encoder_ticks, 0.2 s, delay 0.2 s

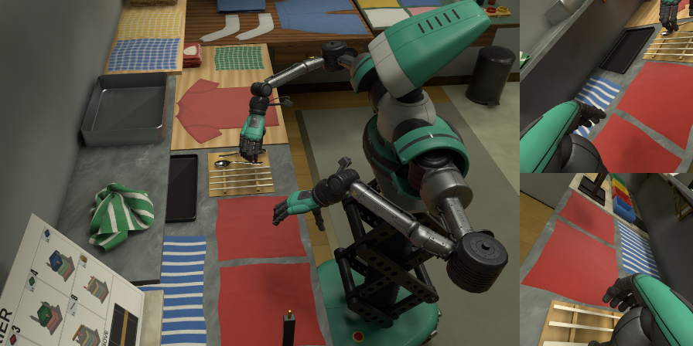R joints 53 74 -57 111 100 -57 -43, 448 -231 144, 1 0 -100, 35 94 0, 56, tips 15 11 124, 21 82 125, 4 83 125, -12 83 122, -28 85 109. L joints 89 94 -78 146 78 -61 31, 364 211 255, -2 0 -100, -90 45 2, 96, tips 15 12 123, 21 -106 124, 4 -106 125, -13 -107 122, -28 -104 102. Torso joints 286. Base. Camera 544 1078 1210, -6 -75 -66, -100 8 0
2648,2886,1402,3313,3190,1402,1562,56,15,11,124,21,82,125,4,83,125,-12,83,122,-28,85,109,3058,3115,1165,3713,2936,1359,2397,96,15,12,123,21,-106,124,4,-106,125,-13,-107,122,-28,-104,102,286,0,0,2048

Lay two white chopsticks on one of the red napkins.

2665,2802,1366,3214,3201,1368,1449,56,15,11,124,21,82,125,4,83,125,-12,84,122,-28,85,109,3058,3115,1165,3730,2936,1359,2397,96,15,12,123,21,-106,124,4,-106,125,-13,-107,122,-28,-104,102,286,0,0,2048
